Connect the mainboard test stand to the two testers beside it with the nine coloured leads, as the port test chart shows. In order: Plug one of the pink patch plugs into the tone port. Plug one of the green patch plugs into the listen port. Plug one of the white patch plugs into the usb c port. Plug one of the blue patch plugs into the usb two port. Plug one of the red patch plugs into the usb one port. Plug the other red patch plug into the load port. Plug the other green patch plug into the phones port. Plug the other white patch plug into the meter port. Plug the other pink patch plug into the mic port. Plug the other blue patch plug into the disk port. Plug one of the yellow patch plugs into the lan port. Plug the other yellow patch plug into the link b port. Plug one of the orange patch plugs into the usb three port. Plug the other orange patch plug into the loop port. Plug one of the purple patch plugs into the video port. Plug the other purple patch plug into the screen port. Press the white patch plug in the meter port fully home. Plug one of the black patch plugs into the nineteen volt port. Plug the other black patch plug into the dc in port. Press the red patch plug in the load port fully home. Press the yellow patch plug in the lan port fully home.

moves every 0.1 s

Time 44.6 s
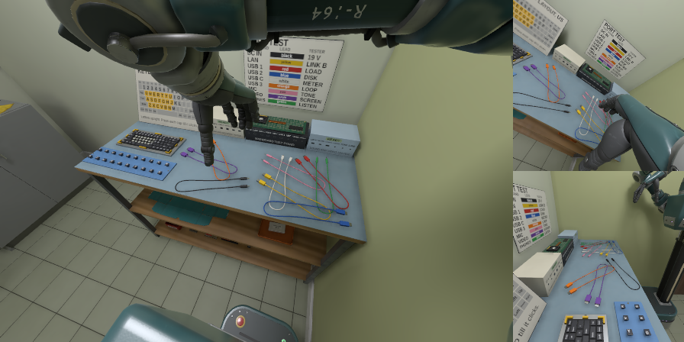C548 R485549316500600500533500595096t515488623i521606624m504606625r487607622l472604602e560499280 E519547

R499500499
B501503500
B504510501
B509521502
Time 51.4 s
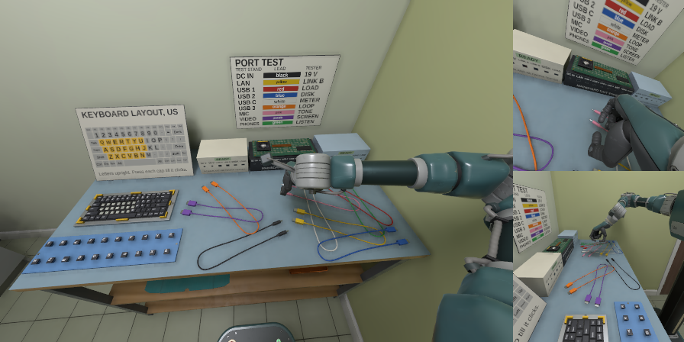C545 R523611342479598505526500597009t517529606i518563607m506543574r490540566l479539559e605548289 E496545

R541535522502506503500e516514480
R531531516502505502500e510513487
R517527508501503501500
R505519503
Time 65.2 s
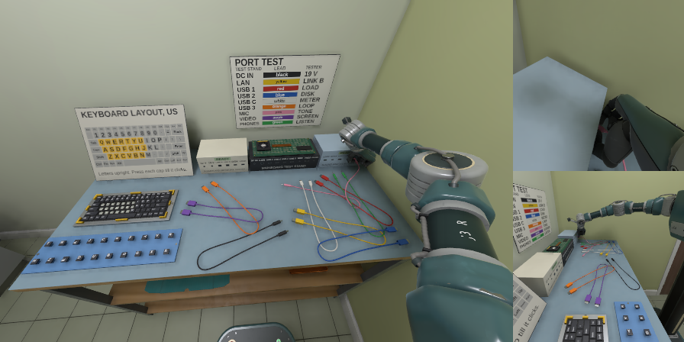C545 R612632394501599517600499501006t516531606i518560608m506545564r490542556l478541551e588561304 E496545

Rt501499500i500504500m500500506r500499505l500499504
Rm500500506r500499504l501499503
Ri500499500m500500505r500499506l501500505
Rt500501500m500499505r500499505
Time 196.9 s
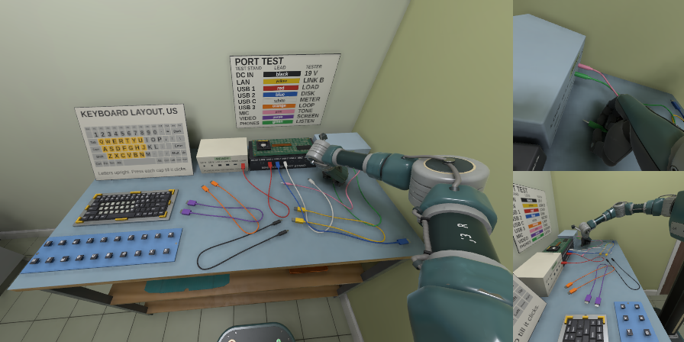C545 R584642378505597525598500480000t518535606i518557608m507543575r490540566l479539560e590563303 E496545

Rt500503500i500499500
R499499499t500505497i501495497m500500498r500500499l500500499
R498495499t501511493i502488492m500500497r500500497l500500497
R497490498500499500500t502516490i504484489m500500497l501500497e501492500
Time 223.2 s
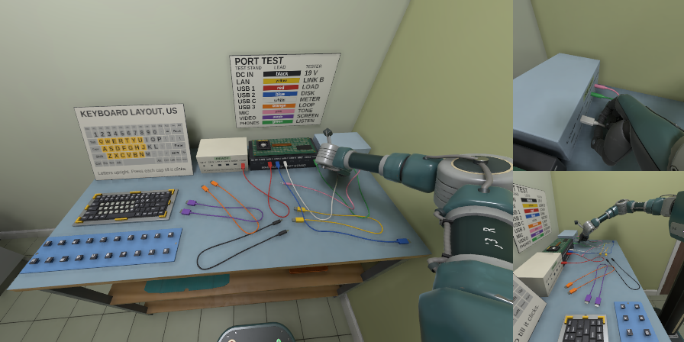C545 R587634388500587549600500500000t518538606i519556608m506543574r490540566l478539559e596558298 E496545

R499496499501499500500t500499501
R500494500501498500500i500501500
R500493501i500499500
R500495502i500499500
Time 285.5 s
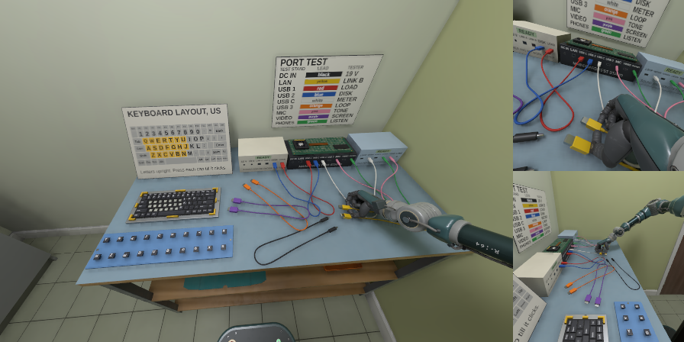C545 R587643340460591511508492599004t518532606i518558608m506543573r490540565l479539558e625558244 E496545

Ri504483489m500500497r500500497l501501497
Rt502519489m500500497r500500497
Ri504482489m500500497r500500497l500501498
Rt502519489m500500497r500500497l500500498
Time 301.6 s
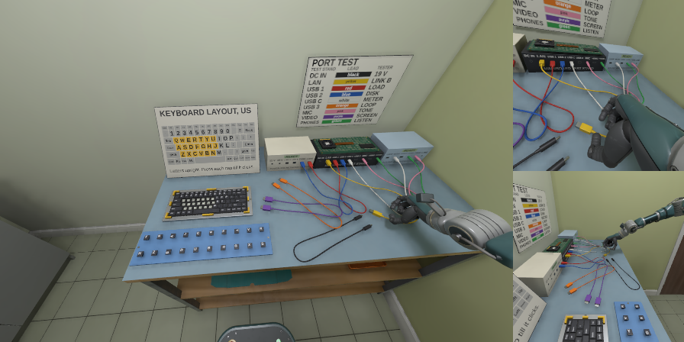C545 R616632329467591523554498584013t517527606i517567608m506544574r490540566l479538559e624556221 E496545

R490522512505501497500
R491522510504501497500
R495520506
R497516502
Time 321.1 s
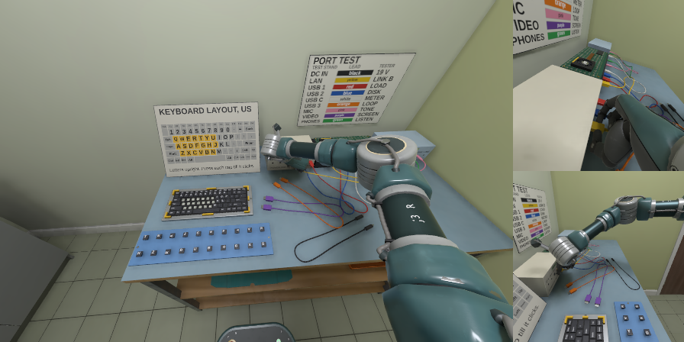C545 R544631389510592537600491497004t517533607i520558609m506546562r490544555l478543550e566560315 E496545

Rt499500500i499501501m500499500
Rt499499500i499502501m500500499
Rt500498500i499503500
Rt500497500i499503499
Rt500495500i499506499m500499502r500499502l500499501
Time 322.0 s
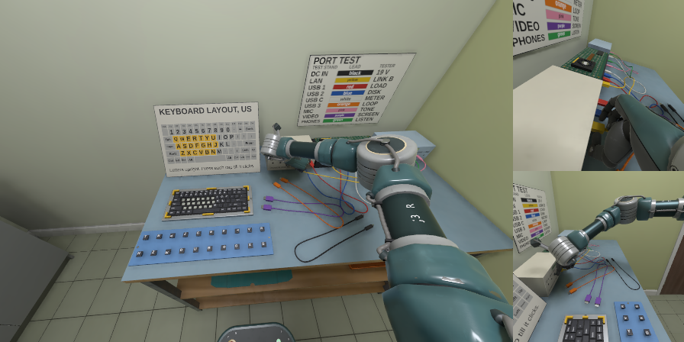C545 R544631389510592538600491497012t517529607i517567607m506544568r490541561l478540555e566560315 E496545

Ri500498501m500500505r500500502l501498503
R499498498m500499504
R499491497500499500500i500498500r500500502l500500502
R500483494501498501500r500500502
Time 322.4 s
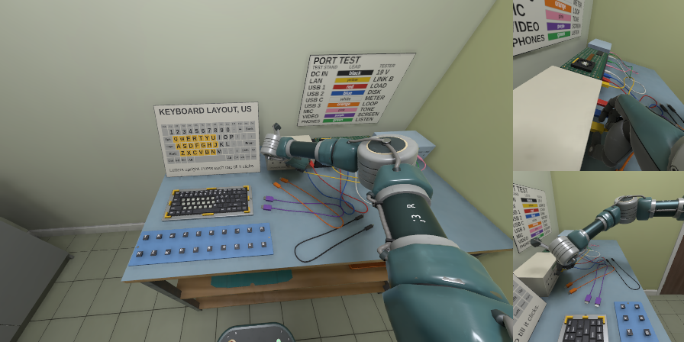C545 R544630388509592538600491497010t517529607i517565608m507543574r490541563l479538558e567559314 E496545

R500479485504496503500r500500502
R501479476507493505500l500501501
R501482473507493506500r500499501
R501485478505494505500
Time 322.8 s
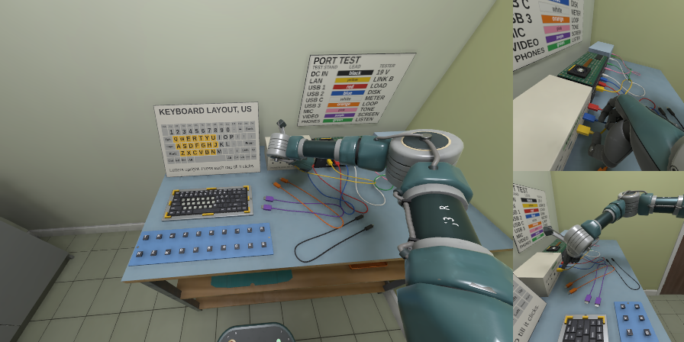C545 R544622381500589545600497505010t517529607i518564608m507543574r490541565l478539559e579553310 E496545

R500492487502496503500
hold
R499500499500500500500
hold
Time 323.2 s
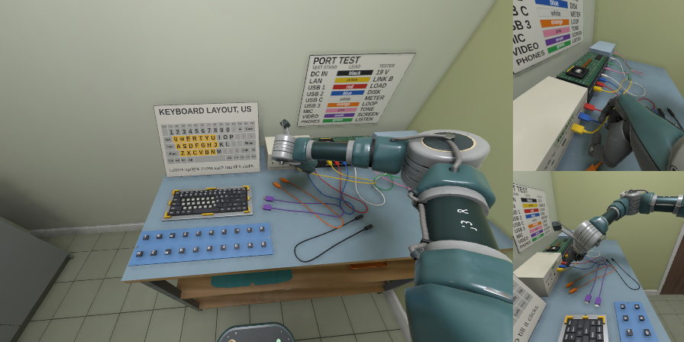C545 R544620378496588547600500508010t517529607i518564608m507543574r490540566l478539560e583552308 E496545

hold
hold
R498500497500494500500t500497500i500503500
R496501495500487500500
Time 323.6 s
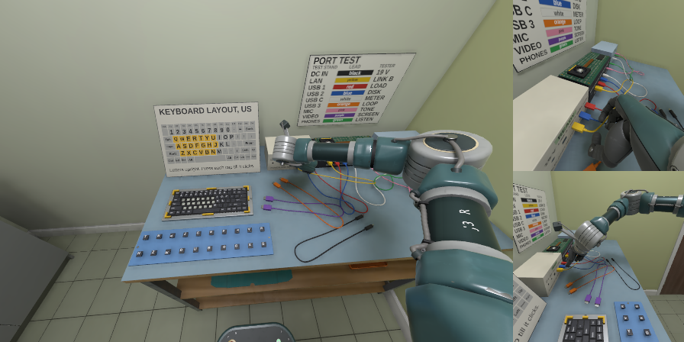C545 R544620378495588547599500511011t517528607i517565608m507543574r490540566l478539560e584552307 E496545

R495501492499479499500
R494501491498472499500e523492484
R492501490498467499500
R491501489499464499500
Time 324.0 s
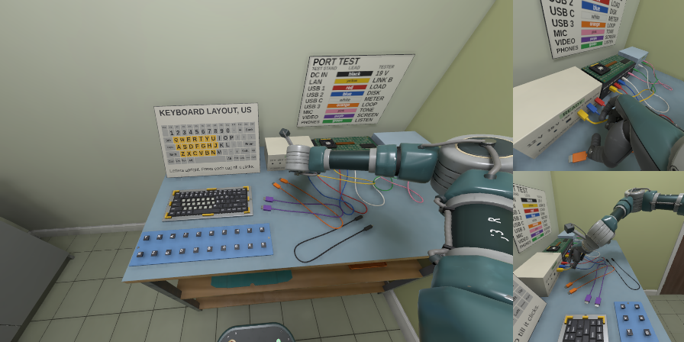C545 R541622374478590538586500551014t517526607i518567608m506543574r490540566l478539560e593550301 E496545

R491503488499463499500
R491502488499463499500
R491502489499466498500
R491502491499469498500
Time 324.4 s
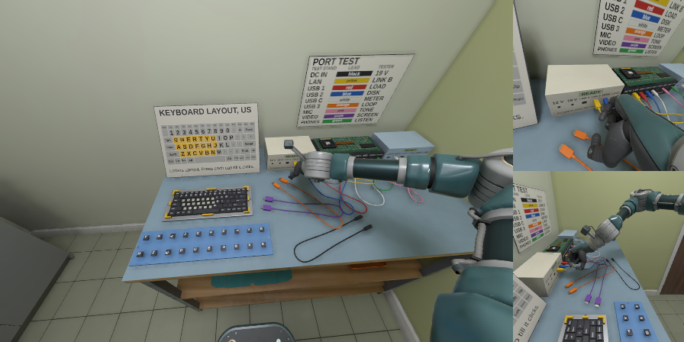C545 R537623370465591523555500584014t517526607i518567608m506543574r490540566l478539560e603550292 E496545

R494507494499478499500
R497510496500488500500
R498508498
R499503499500499500500
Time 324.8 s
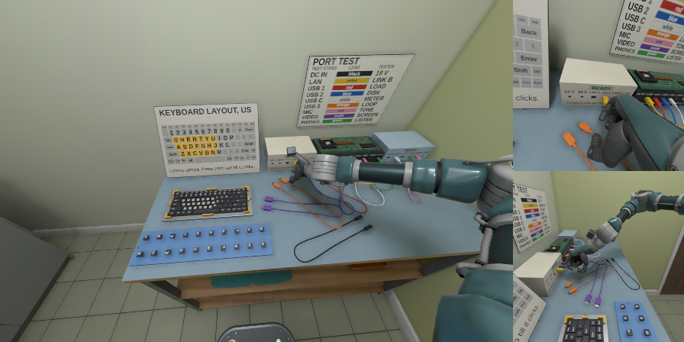C545 R535627368462591515536500593014t517526607i518567608m506543574r490540566l478539560e605551289 E496545

hold
hold
hold
R497507502t500501500i500499500e497501504
R495516506500501500500e490505511
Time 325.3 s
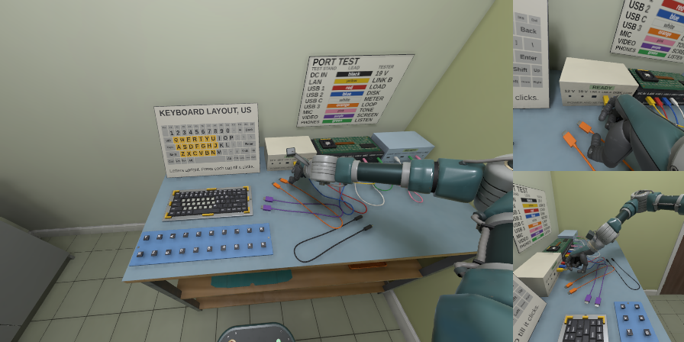C545 R535628368462591514536500593014t517526607i518567608m506543574r490540566l478539560e604551290 E496545

R492524510499501501500
R492525511499502501500
R493525509
R495524505
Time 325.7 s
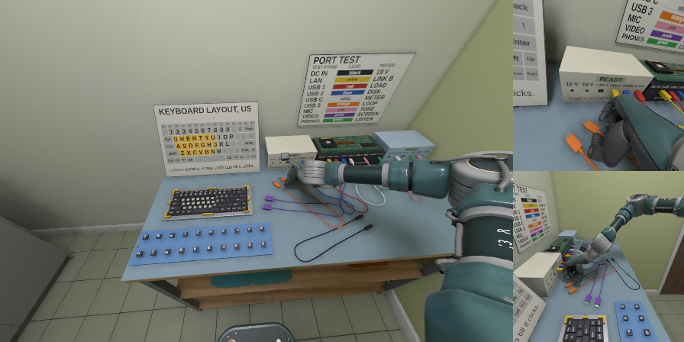C545 R532637372462591514537502593013t517527607i518566608m506543574r490540566l478539560e599555296 E496545

R497519502
R499513500
R499506499
hold
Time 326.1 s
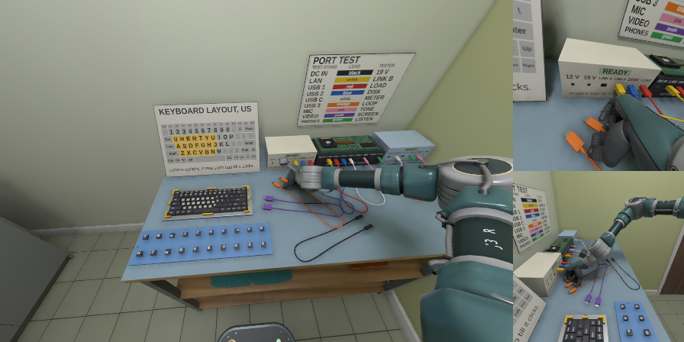C545 R532643373461591514537501593013t517527606i518566608m506543574r490540566l478539560e597558297 E496545

hold
R499500499t500502500i500497500
R500498498t500504500i500495500
Rt500504500
Rt500504500i500495500
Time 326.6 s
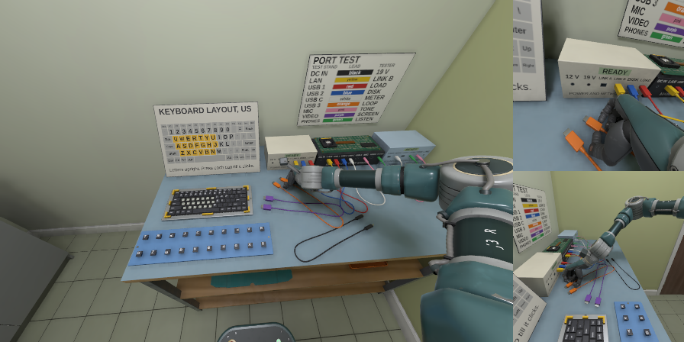C545 R532643373462591514538502593007t517531607i518562608m507543574r490540566l478539560e598558297 E496545

R499498499i500495500
Rt500500499i500499500
Rt501504497i501494496m500500499r500500499l500500499
R499498499t502512493i503488492m500500497r500500497l500500497
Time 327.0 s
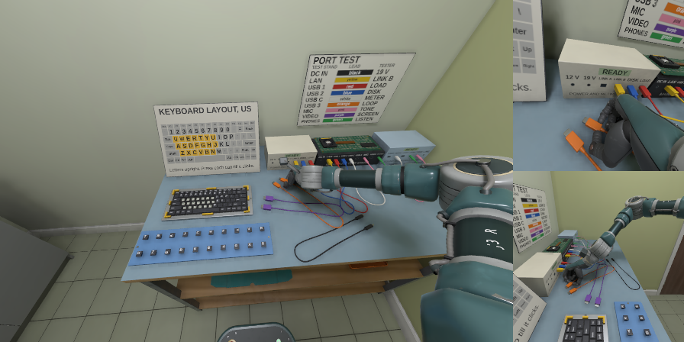C545 R532642373462591514538502593004t517532606i518559607m507543573r490540565l478539559e598558297 E496545

R499493499t502517492i503484490l501500497
R499485499t502515492m500500497r500500497
R499474499t502517491i502482489m500500497r500500497l501501498
R501466498501501499500m500500497l501500498e505481495
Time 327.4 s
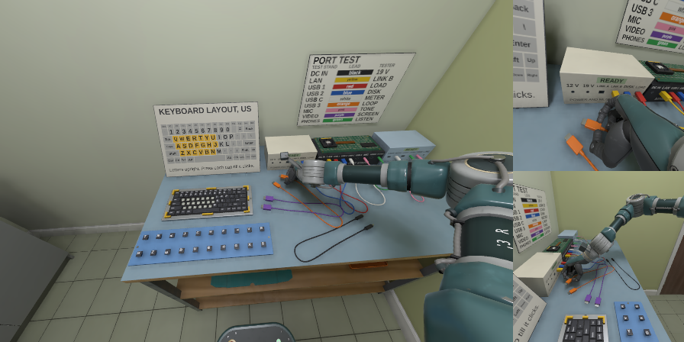C545 R532635373462591514538501593003t517533606i519560608m507543569r490540561l479540556e599555296 E496545

R512464498501505499500m500500497r500500497l500500498e511480489
R526468498501510500500m500500497l500500498e516485483
R542481498500516500500m500500497r500501497l500500498e518493480
R551492498500519500500e517500480
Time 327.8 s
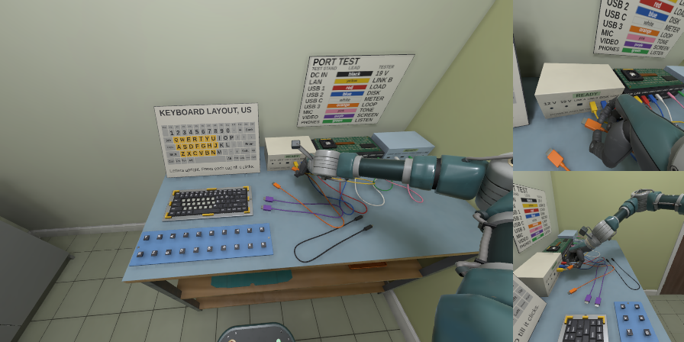C545 R542626373464591520550500587004t518533606i518559608m507543566r490540559l479540553e605550290 E496545

R555498498500521500500m500501498l500501498e517502479
R556499498500522500500e514502482
R556499497500522499500m500501498r499501499
R556499497500521499500
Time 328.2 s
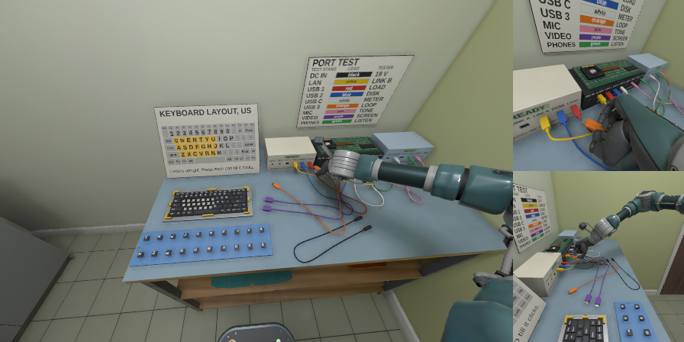C545 R569626373474591531576500565004t518533606i518559608m507545563r490541557l478541551e611551282 E496545

R556500497500521500500
R556499498500522500500r500502499l500501499
R556498498500522500500
R555498498500522500500
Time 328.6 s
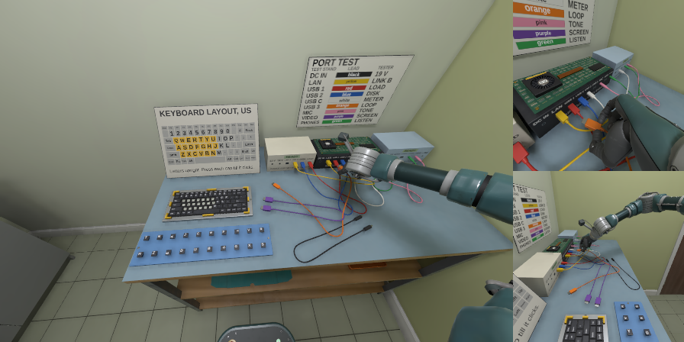C545 R589626373482591537591500542004t518533606i518559608m507545563r490543556l478542551e614553276 E496545

R555498498500522500500e501499497
R553499499500521499500e499499502
R545503507500517499500e495502509
R533509514500513500500e490504517
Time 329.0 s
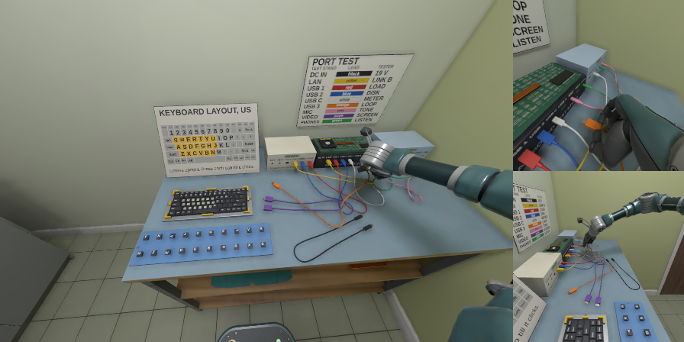C545 R612625374494591541599500515004t518533606i518559608m507545563r490543556l478542551e614552276 E496545

R517512519500508500500e486505523
R504511517e486505522
R498506510
R498502502
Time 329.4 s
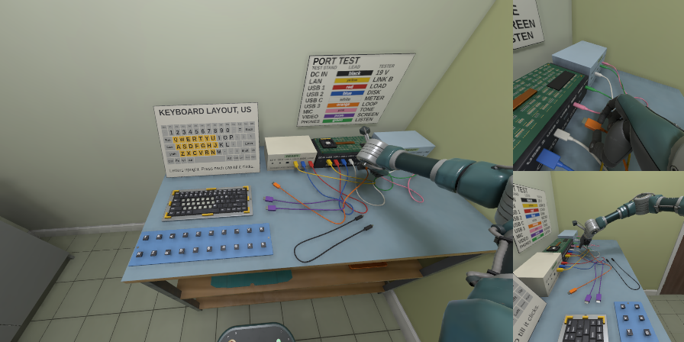C545 R616630381497591541600500508004t518533606i518559608m507545563r490543556l478542551e609553283 E496545

hold
hold
hold
hold
R499499507499497500500t502518489i504481487
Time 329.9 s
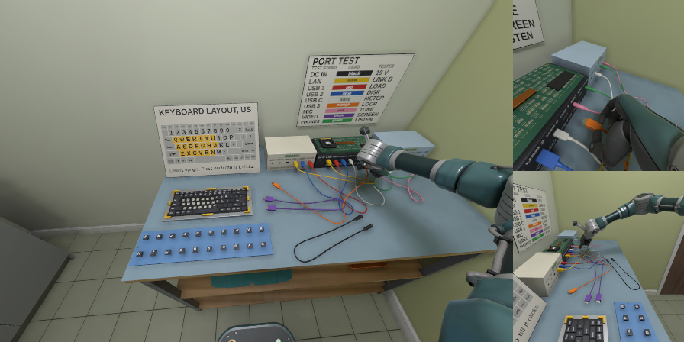C545 R616630381497591541600500508004t518533606i518559608m507545563r490543556l478542551e609553284 E496545

R499500514498494500500
R499502518
R499505516500498500500
R498504510
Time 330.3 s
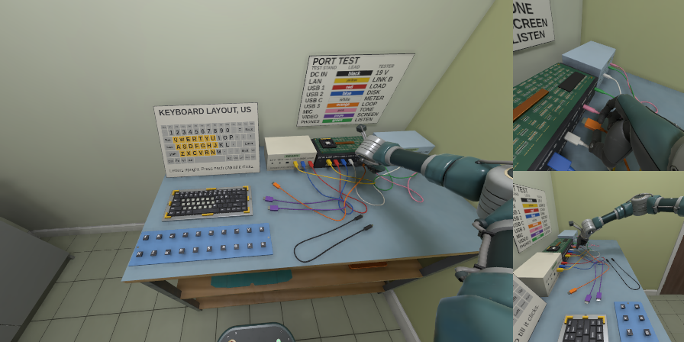C545 R616631387494592539599501513004t518533606i519559608m507545563r490543556l478542551e606555288 E496545

hold
hold
hold
hold
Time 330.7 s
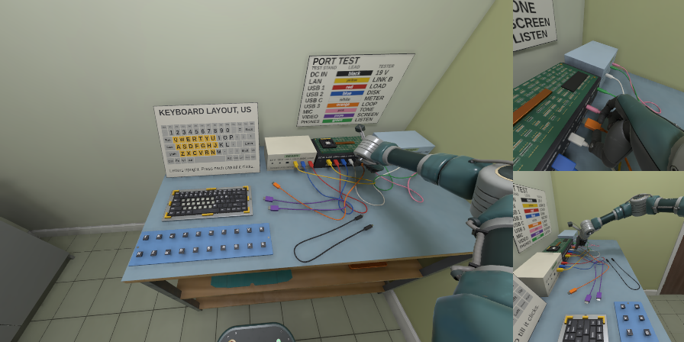C545 R616632388494592539599501513004t518533606i519559608m507545563r490543556l478542551e605555289 E496545

hold
R499499500501500501500
R499499500501501501500
R499500500501501502500
R498500501501501502500
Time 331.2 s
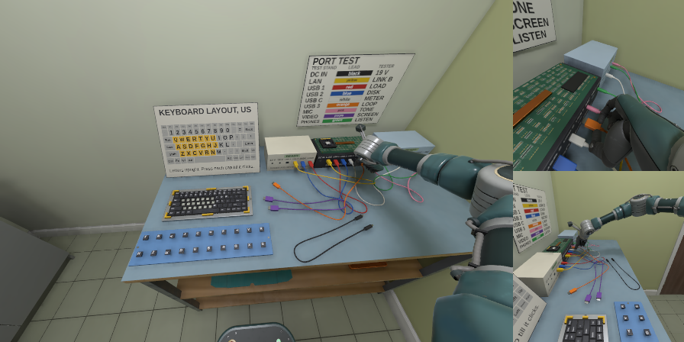C545 R616632389493591540599502513004t518533606i519559608m507545563r490543556l478542551e605555289 E496545

R499499502t502520488i504480487
R499499503
R498499504501500500500
R498499503
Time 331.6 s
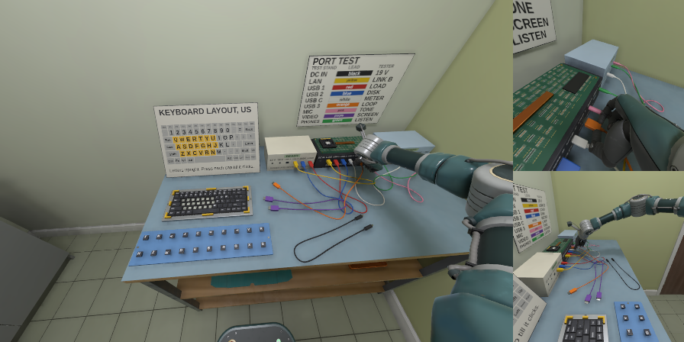C545 R616632390492591541599503512004t518533607i518559608m507545563r490543556l478542551e604556290 E496545

R498499502
hold
hold
hold
R498498499
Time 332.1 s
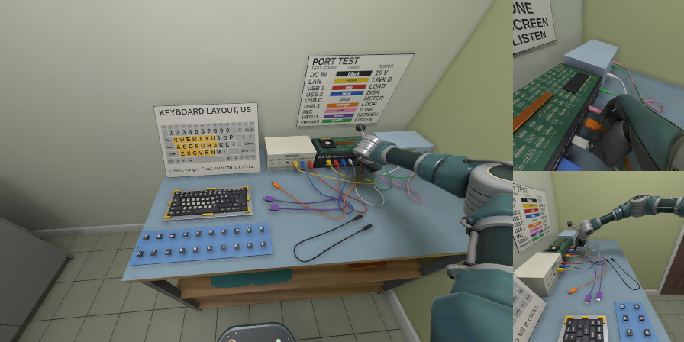C545 R616632391492591541599503512004t518533607i518559608m507545563r490543556l478542551e604556291 E496545

R498498496500499500500
hold
hold
hold
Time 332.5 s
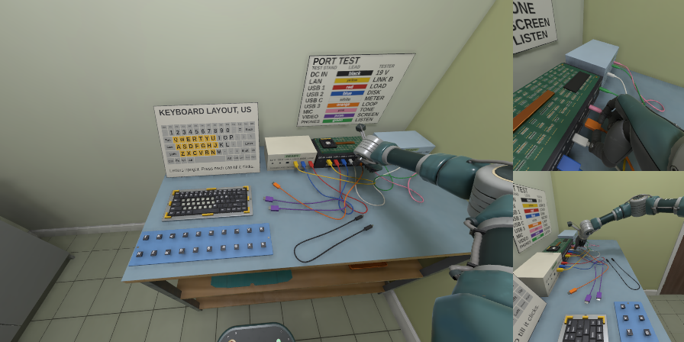C545 R615632390492591541599503512004t518533607i518559608m507545563r490543556l478542551e604556290 E496545

hold
hold
R499499498
R500499497
hold
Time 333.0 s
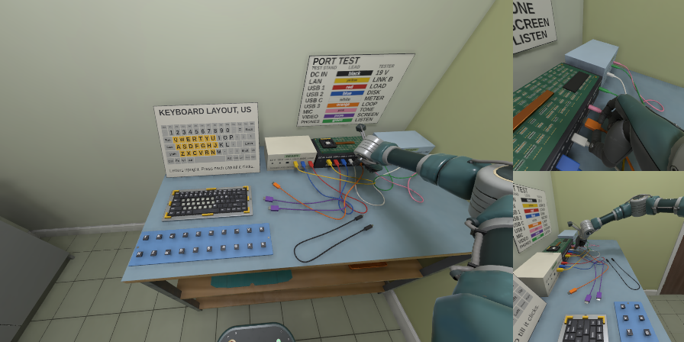C545 R615632389492591541599503513004t518533607i518559608m507545563r490543556l478542551e605556289 E496545

hold
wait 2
R499498499500499500500
R499498499500498500500
hold
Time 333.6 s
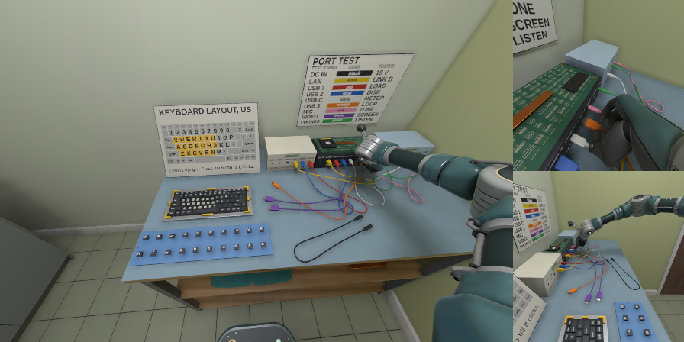C545 R615632389491591541599503513004t518533607i518559608m507545563r490543556l478542551e605555289 E496545

R499499499500499500500
R499499500500499500500
R499499500500499500500
R499499501500499500500
